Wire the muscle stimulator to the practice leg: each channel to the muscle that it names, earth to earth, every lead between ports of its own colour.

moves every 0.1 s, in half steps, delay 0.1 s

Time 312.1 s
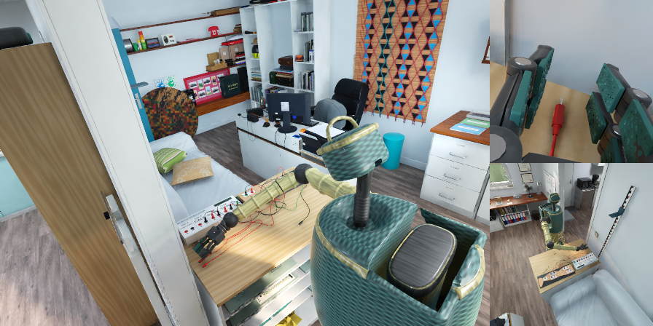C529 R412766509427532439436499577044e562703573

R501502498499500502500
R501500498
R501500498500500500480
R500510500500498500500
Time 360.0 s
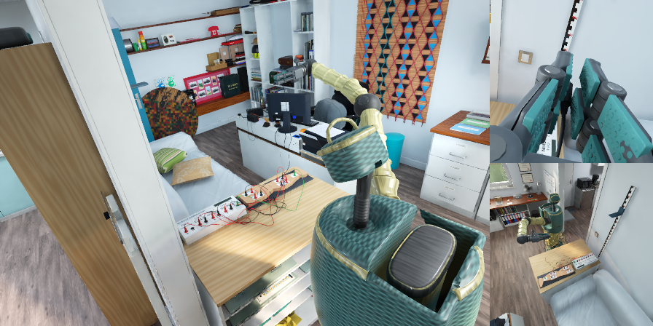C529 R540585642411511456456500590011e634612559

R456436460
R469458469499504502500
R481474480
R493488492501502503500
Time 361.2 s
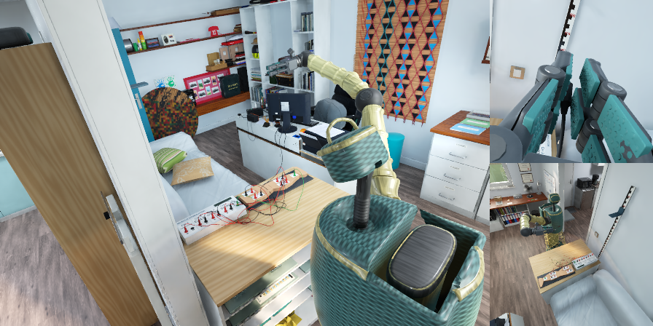C529 R532572634409509459459500591011e633604553

hold
hold
R499498497
hold
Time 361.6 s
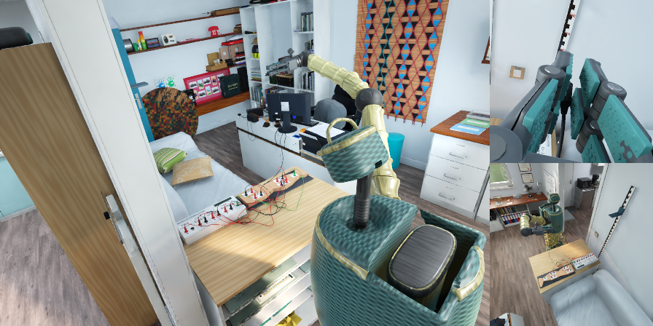C529 R532572634409509459459500591011e633604553

hold
hold
hold
hold
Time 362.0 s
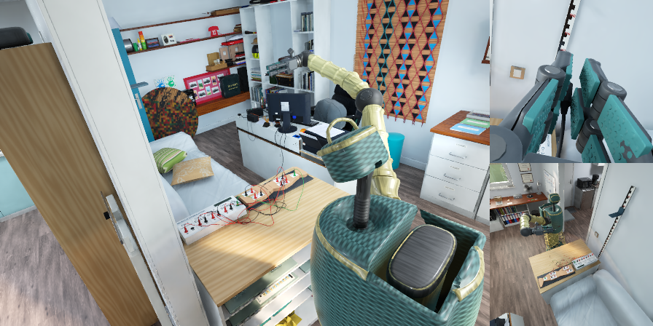C529 R532572633409509459459500591011e633604553

hold
hold
hold
R487502482500496496500
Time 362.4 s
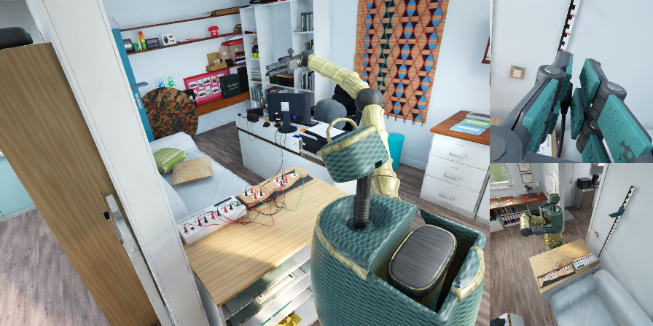C529 R532572633409509459459500591011e633604553

R472506464502492492500
R451514439507486488500
R438524422510480482500
R432534417513478480500
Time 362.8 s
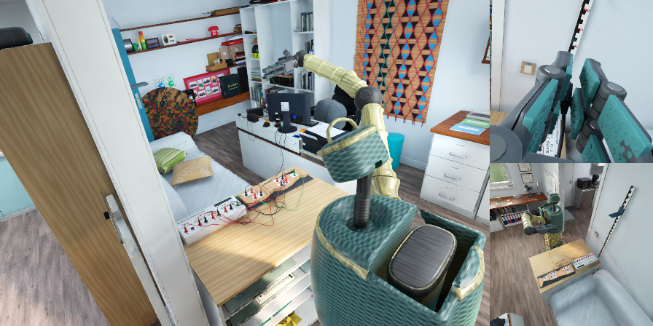C529 R525574624413516453452500588011e631601551

R430542420513478480500e464480487
R432550424513476480500
R434556429513476480500
R432560433514478483500
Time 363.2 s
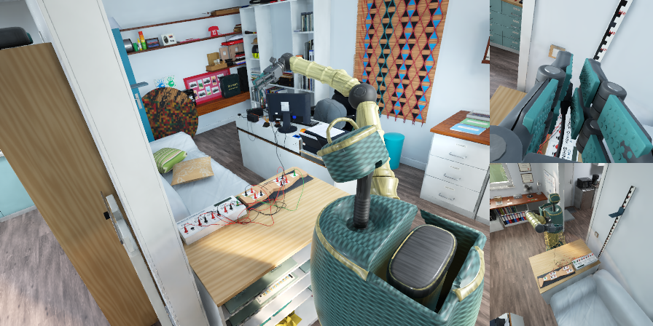C529 R511584608426533442438500578011e623596548

R432564433516478484500
R435566436516478484500
R434570441519478483500
R433574447518478485500
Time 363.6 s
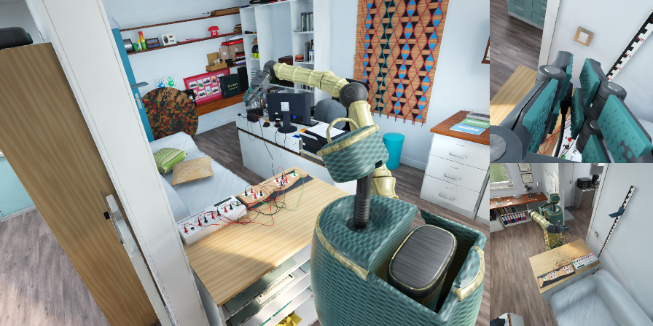C529 R496598594441549435426500567011e612593545

R432576449518478485500
R434576450519478486500
R435578453520478488500
R436580455520478488500
